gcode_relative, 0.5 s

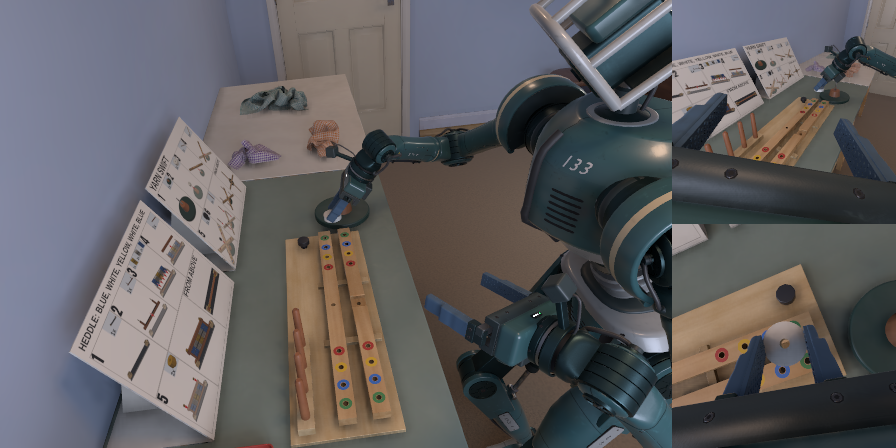R 492 -323 121, 57 -7 -82, -15 -99 -1, 40. L 337 208 309, 54 -84 -7, -82 -51 -25, 110. Base. Camera 519 696 786, -3 -82 -57, -99 9 -8

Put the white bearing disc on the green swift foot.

T1 G91 G1 X-49.8 Y-102.3 Z9.5 A-0.5 B-0.2 C-9.9 S29.8
